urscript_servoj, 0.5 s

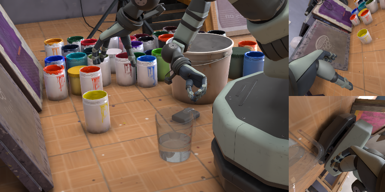R joints 96 4 0 76 -77 -61 -173, 352 -45 179, -23 89 -40, -94 -30 -14, 0, tips 12 34 105, 18 42 105, 3 41 105, -10 43 102. L joints 152 34 36 125 47 4 -10, 479 195 365, 0 0 -100, -100 0 0, 81, tips 13 10 103, 18 -89 104, 3 -89 105, -11 -90 102. Torso joints 53. Camera -35 1045 710, 42 -81 -41, -90 -44 -4
servoj([1.6812, 0.0643, -0.0038, 1.3319, -1.3381, -1.0572, -3.0245]) # right
rq_move(255) # right
set_thumb([0.012, 0.034, 0.105]) # right
set_index([0.018, 0.042, 0.105]) # right
set_middle([0.003, 0.041, 0.105]) # right
set_ring([-0.010, 0.043, 0.102]) # right
servoj([2.6455, 0.5942, 0.6340, 2.1885, 0.8149, 0.0649, -0.1727]) # left
rq_move(0) # left
set_thumb([0.013, 0.010, 0.103]) # left
set_index([0.018, -0.089, 0.104]) # left
set_middle([0.003, -0.089, 0.105]) # left
set_ring([-0.011, -0.090, 0.102]) # left
set_torso([0.053])

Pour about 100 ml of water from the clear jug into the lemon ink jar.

servoj([1.6405, 0.0022, -0.0809, 1.2608, -1.4586, -1.0197, -3.0177]) # right
set_thumb([0.013, 0.038, 0.104]) # right
set_index([0.017, 0.039, 0.104]) # right
set_middle([0.004, 0.041, 0.105]) # right
servoj([2.6440, 0.5970, 0.6386, 2.1879, 0.8196, 0.0642, -0.1739]) # left
